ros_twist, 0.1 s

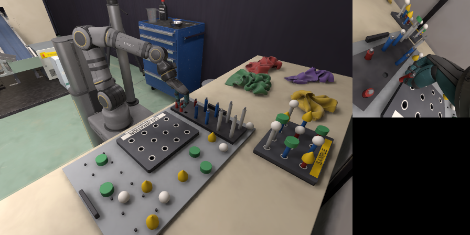R 358 162 92, 0 0 -100, 100 7 0, 7, tips 13 29 104, 20 49 105, 5 49 105. Base. Camera 799 -297 514, -57 55 -61, 70 71 -1

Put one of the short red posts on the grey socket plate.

twist: {linear: {x: 0.044, y: -0.233, z: -0.006}, angular: {x: 0.01, y: 0.00, z: -0.08}}
gripper: {position: 0.000}
thumb: {thumb_x: 0.000, thumb_y: 0.000, thumb_z: 0.000}
index: {index_x: 0.000, index_y: 0.000, index_z: 0.000}
middle: {middle_x: 0.000, middle_y: 0.000, middle_z: 0.000}
cmd_vel: {linear: {x: 0.000, y: 0.000}, angular: {z: 0.00}}
